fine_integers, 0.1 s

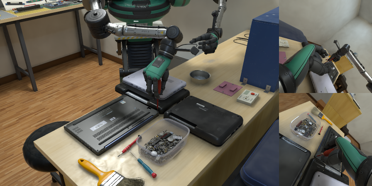R 582 6 101, -4 1 -100, 64 -77 -3, 9, tips 16 33 124, 24 57 125, 6 58 124, -10 43 56, -22 41 51. L 363 212 206, 37 -93 -2, -93 -36 -3, 42, tips 15 -18 124, 23 -75 126, 6 -75 125, -10 -40 66, -21 -39 60. Base. Camera 1373 -137 584, -85 8 -51, 11 99 -2
58200,570,10089,-29369,-10551,565,946,1560,3299,12395,2397,5692,12496,605,5799,12445,-988,4342,5602,-2218,4135,5149,36348,21227,20640,14869,-10481,14888,4179,1451,-1808,12449,2323,-7485,12555,588,-7489,12541,-1017,-4043,6608,-2140,-3876,5964,0,0,0

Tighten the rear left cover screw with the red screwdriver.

58112,434,10121,-26014,-17390,618,57,1655,4767,11991,2265,5116,12298,580,5137,12155,-994,4358,5571,-2189,4136,5155,36320,21126,20671,14873,-10494,14887,4202,1455,-1816,12451,2321,-7490,12553,586,-7495,12537,-1022,-4052,6563,-2108,-3878,5962,-5,-4,0
